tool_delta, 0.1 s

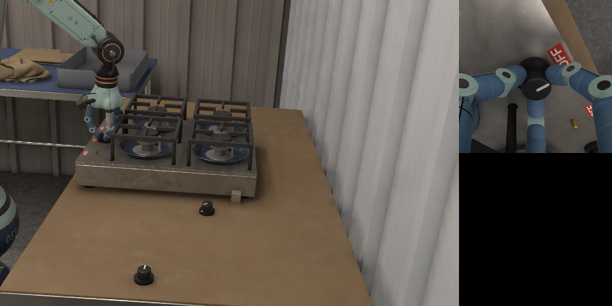R -314 556 1469, -6 99 10, -44 -12 89, 21, tips 0 -18 145, 16 10 146, -17 10 146. Base. Camera 659, 3 37 93, 100 -7 0

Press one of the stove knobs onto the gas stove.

R500500506500500500485t500515493i479487488m519488489
